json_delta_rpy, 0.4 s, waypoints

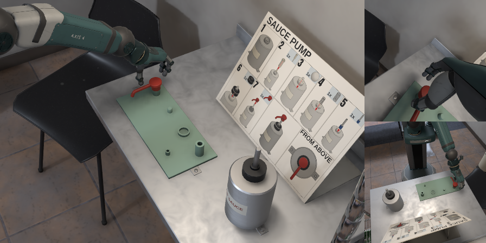R 661 278 63, -3 9 -100, 96 27 0, 62, tips 15 8 124, 24 86 125, 6 85 125. Camera 353 -771 1075, 24 62 -74, 94 -35 0

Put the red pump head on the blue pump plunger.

{"arm": {"position": {"x": -1.9, "y": -12.1, "z": -11.2}, "rotation": {"roll": 0.0, "pitch": 0.0, "yaw": -0.5}, "thumb": {"thumb_x": -0.5, "thumb_y": 0.2, "thumb_z": -0.4}, "index": {"index_x": 0.4, "index_y": 0.6, "index_z": 0.0}, "middle": {"middle_x": 0.5, "middle_y": 0.4, "middle_z": -0.2}}}
